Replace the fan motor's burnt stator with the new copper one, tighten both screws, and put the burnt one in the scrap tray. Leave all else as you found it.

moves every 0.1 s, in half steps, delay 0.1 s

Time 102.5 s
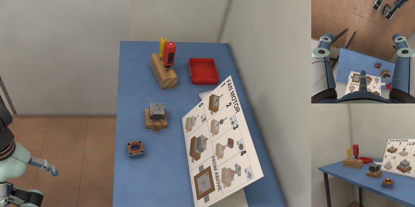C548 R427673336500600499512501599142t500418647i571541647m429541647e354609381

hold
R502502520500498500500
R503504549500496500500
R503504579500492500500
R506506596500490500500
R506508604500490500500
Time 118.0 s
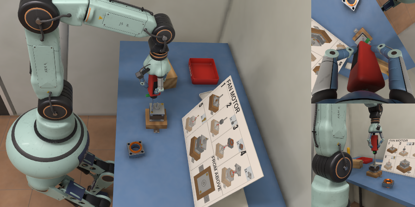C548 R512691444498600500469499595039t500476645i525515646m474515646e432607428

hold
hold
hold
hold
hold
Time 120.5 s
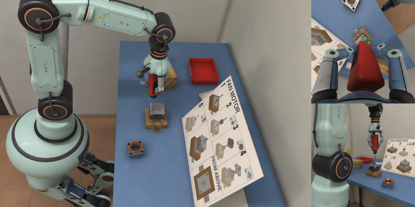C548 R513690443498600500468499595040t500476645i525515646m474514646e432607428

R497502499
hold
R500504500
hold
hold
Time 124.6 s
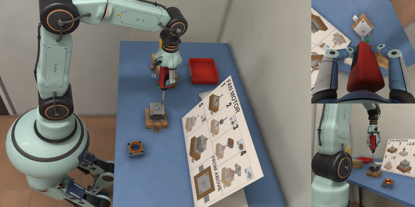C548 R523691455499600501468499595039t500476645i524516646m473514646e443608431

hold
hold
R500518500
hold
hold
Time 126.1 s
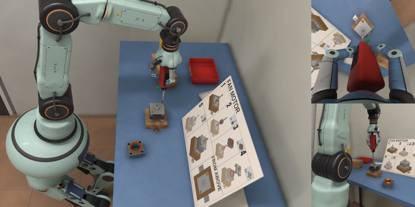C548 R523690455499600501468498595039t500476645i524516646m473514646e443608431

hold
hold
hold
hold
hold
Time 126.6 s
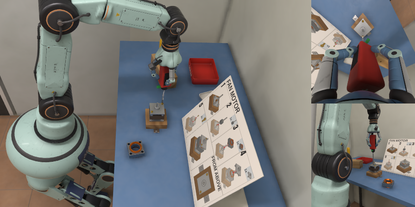C548 R523690455499600501468499595039t500476645i524516646m473514646e443608431

hold
R500516500
R500510500
R500504500
R500504500
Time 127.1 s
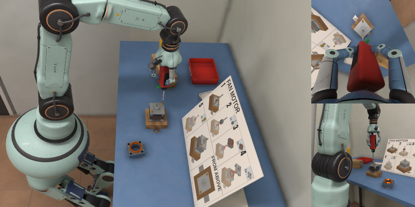C548 R523690455499600501468499595039t500476645i525516646m473514646e443608431

R500504500
hold
hold
hold
hold
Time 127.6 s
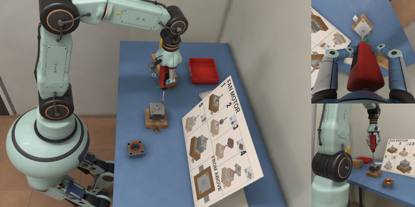C548 R523690455499600501468499595039t500476645i525515646m473514646e443608431

hold
hold
hold
R501486502
R500470509
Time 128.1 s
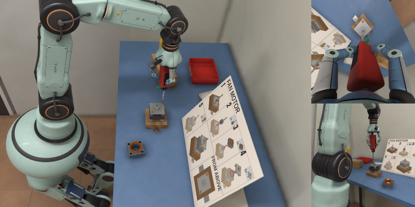C548 R523689455499600501468499595040t500476645i525515646m473514646e443608431

R505458536
R508458567500498500500
R511470588
R512482599
R512494599
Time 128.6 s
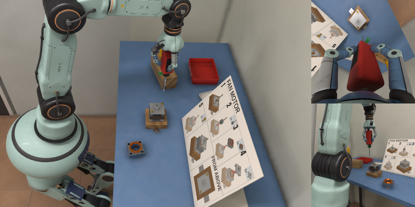C548 R525680470499600500467499594040t500476645i525515646m473514646e450610435

R511500602
R510508602
R511514602
R512522599
R511532593503498501500
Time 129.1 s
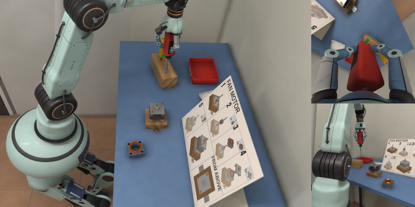C548 R529682498498600500467499594040t500476645i525515646m473514646e462616448

R507542569
R505544541
R503528517
hold
R500498500502500499500
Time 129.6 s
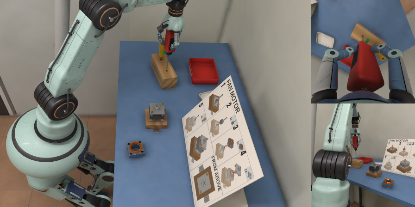C548 R530691512498600501466498594040t500476645i525515646m473514646e467620455

hold
R499500498
R499506498
R500510500
R500510500
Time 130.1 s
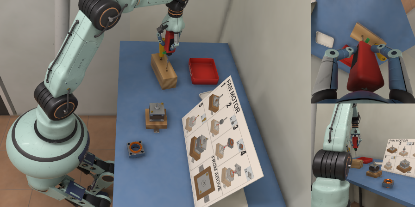C548 R530692512498600502466498594040t500476645i525515646m473514646e467620454

R500508500
R499506498
R499504498
hold
hold
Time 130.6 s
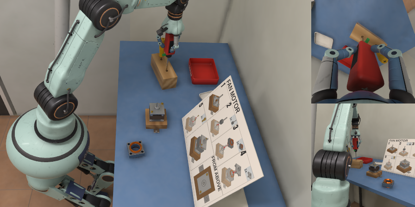C548 R530695511498600502466498594040t500476645i525515646m473514646e467620454

R500518500
R500538500501502497500
R500554500
R499558498500504500500
R499548498
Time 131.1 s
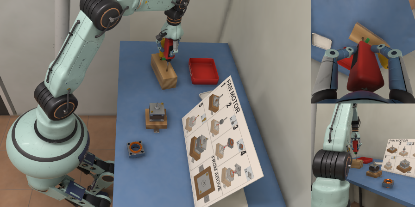C548 R530704512499600502467498594040t500476645i525515646m473514646e468621455

R500530500
R500512500
Ri468482481m533481480
hold
hold
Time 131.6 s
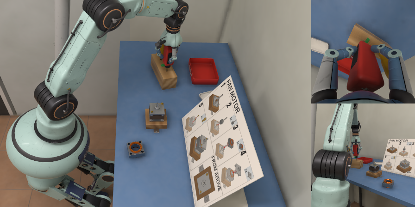C548 R530710511499600502468498595040t500476645i524516646m473514646e469622456

Rt500513495i483490493m518490493
Rt500501500i500499500m501500500
Rt500498500i502501500m499501500
Rt500496500i503502500m497502500
Rt500489500i508504500m493505500
Rt500487500i509504500m493506499
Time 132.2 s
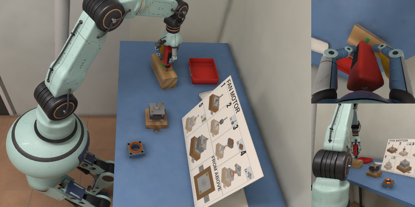C548 R530710511499600502468498595049t500471646i528518646m469516647e469622456

Rt500491501i506502500m496504500
Ri502500500m500501500
hold
R500496500
R500474500
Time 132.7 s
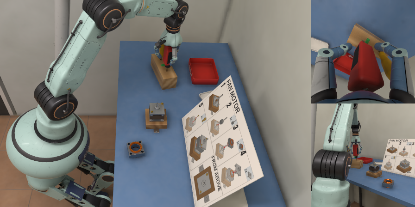C548 R530709511499600502468498595062t500461647i534520646m466519647e469622456

R500446500
R500420500
R500406500t500499500
R498408497500498500500
R497422490500496500500
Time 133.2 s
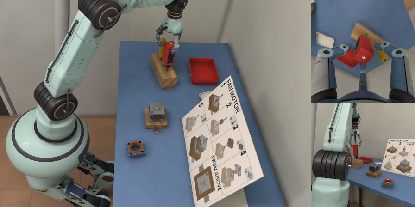C548 R530689511499600502468498595062t500461647i534520646m466519647e466619454

R495448466500490500500
R490478437498486501500
R484502415498482501500
R484518406500480500500
R483528404499480498500
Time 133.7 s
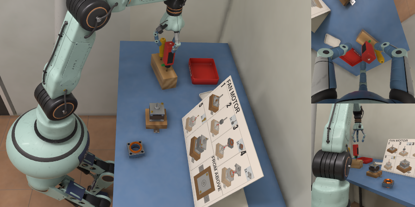C548 R527684494499600502455498589062t500461647i534520646m466519647e457613443

R481532405497480499500
R482536407498480501500
R483540409500480500500
R485544412499482498500
R483548413497482499500
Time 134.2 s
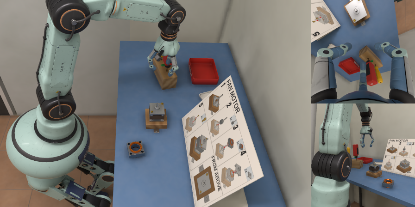C548 R521694468500600502439498579062t500461647i534520646m466519647e446609432

R485552417497480499500
R486558423497480499500
R489560440497484499500
R492556461497486499500
R496534481
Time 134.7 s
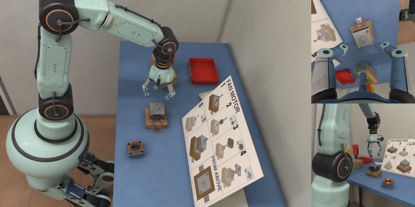C548 R518710450500600501426499568062t500461647i534520646m466519647e444609431

R499512494
hold
hold
R502508503500498500500t500505500i496498500m504498500
R500518504t500512500i490494500m511494500
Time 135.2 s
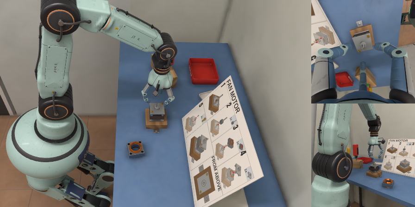C548 R518712449500600500425500567061t500461647i533519646m467519647e444609431

R499520503t500512500i490494500
R498518501t500511500i490494500m510495500
R500518500t500507498i491495497m509495497
R500520500t500503500i497498500m503498500
R500526500t500508497i491495496m510494496
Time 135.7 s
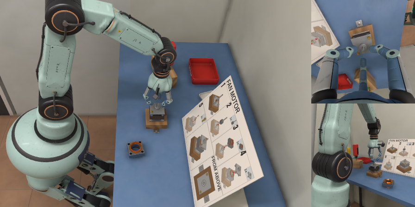C548 R518718450500600500425500566030t500476646i520512645m480512645e447609431

R500532500t500499501i502501501m498501501
R500528500i501501501m498501501
R500520500
hold
hold
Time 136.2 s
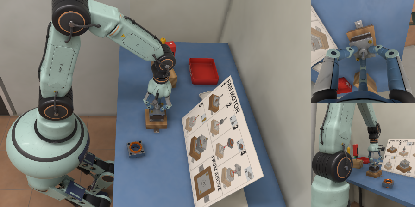C548 R518724450500600500425500566032t500476647i520512646m480512646e451610432

hold
Rt500505500i497498500m504498500
hold
Rt500505500i496498500m504497500
Rt500505500i496498500m504497500
Rt500505500i496498500m504497500
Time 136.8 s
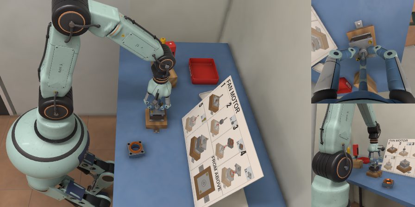C548 R518724450500600500425500566022t500481647i517510646m483509647e450610432

Rt500505500i496498500m504498500
Rt500500499i501500500m505498500
Rt500499499i501500500m505498500
Rt500506497i495496497m505497497
Rt500510497i489493495m507495495
R499496498i489494495m506496495
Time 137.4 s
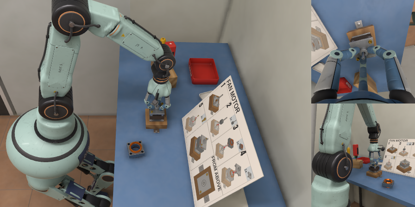C548 R518724450500600500425500566017t500483646i517509647m488507647e450610432

R499486498t500509497i488494495m508495496
R500470500m508495496
R501454502
R498446501i489493494
R500444500
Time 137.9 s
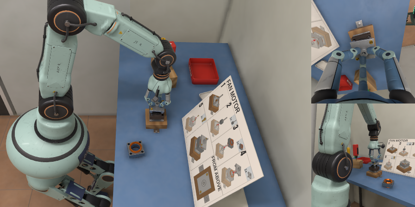C548 R518716450500600500425500566016t500485647i515510647m487506646e445609431

R500458500t500509496i489491494m511496495
R500480500t500510495i488490493m512495493
Rt500511494i487489492m514494492
hold
Rt500511495i486490492m513495493
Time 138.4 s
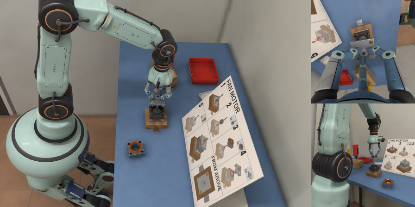C548 R517709450500600500425500566015t500485646i515509646m488506646e443608430

R505494504
R514482513
R531492531499498498500
R551520549499496498500
R564546560498494501500
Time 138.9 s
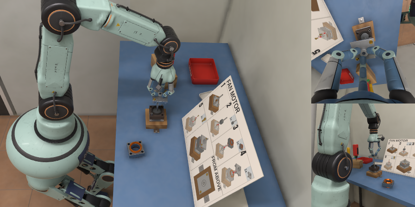C548 R522708454501600500424501566015t500485647i515509647m488506646e450610433

R565562562498496501500
R561570560499496498500
R556574554500496496500
R547578547501496497500
R539584536501496497500
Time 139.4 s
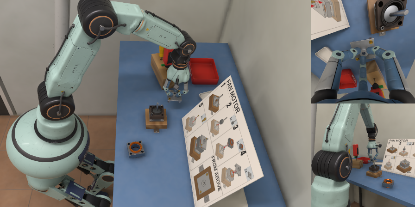C548 R539726470500600498422502562015t500485647i515509647m488506646e473621443

R524576523499496498500
R509556508
R501532502
hold
hold
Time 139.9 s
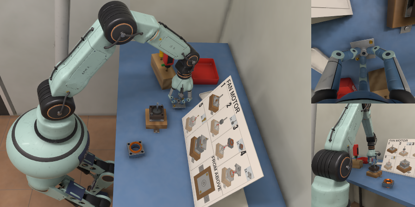C548 R544740474501600497420502561015t500485647i515509646m488506646e480627447

hold
Rt500505497i493494496m507498497
R500500500t500499500i499500500m500500501
Rt500498500i502501500m498501500
Rt500496500i503502500m496502500
Rt500490500i508504500m491505500
Ri509504500m491506500
Rt500494500i509504500
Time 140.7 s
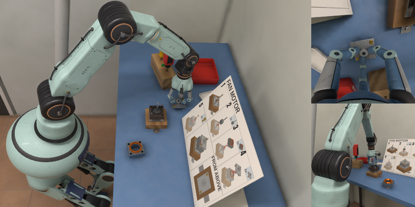C548 R544740474501600497420502561027t500478647i520512647m483509646e480627447

Ri506503500m495504501
R500496500t500495500i507504500m491505501
R499472498502506499500t500483500i514508500m480512500
R495448496502512499500t500476500i518510500m477513499
R485438486500522500500i514508500m484509500
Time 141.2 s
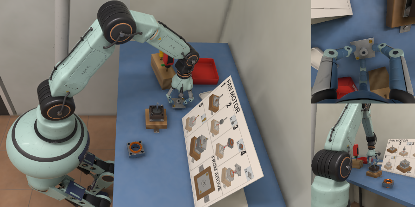C548 R544736474501600498422502563059t500464647i533519647m467519647e477624445

R475438475500532500500
R465442467501538502500m498501500
R460448463501538502500
R459452459501538502500
R458456457501538502500
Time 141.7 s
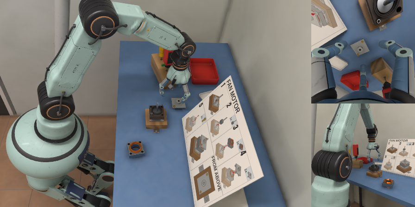C548 R535720466501600499446502584086t500449647i544525647m456525647e463615438

R455460457500538500500
R452462456500538500500
R451468454501538502500
R454480455501536502500
R464500465499530503500
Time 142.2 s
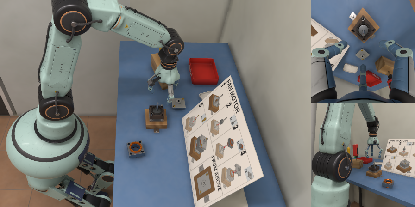C548 R522711454501600500480500598086t500449647i544525647m456526646e446609431

R478516478499524503500
R491516489
R497506495500504500500
hold
hold
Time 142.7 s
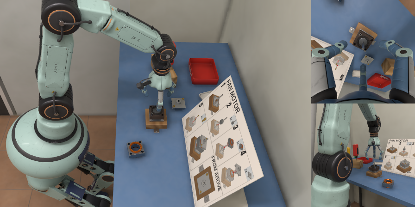C548 R517713449500600500495500600086t500449647i544525647m456526646e444609431

R501526502
R501552502
R502572499
R500580500
R500566500
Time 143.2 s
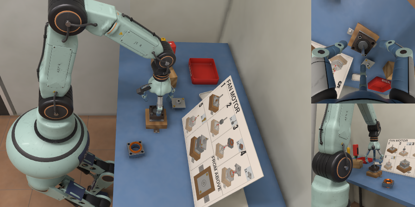C548 R518725449500600500494500600086t500449647i544525647m456526646e452611433

R499544498
R499522498
hold
hold
hold
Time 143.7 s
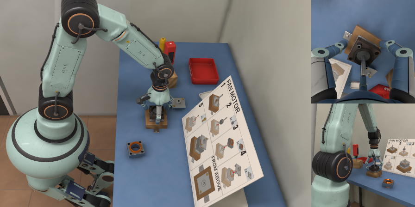C548 R518733449500600500494500600086t500449647i544525647m456526646e456612433

Rt500512500i490494500m510494500
hold
Rt500512500i490494500m510494500
Ri495498500m504498500
Rt500501500i499500500m501500500
R500500500t500503499i493497499m506497499
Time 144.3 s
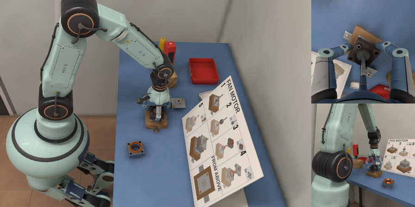C548 R518733449500600500494500600064t500463646i537521647m464520647e456612433

Rt500509497i486492496m514492496
Rt500515495i478488493m521488493
R500494500
R500482500m520490494
R500466500
R500452500
R500438500
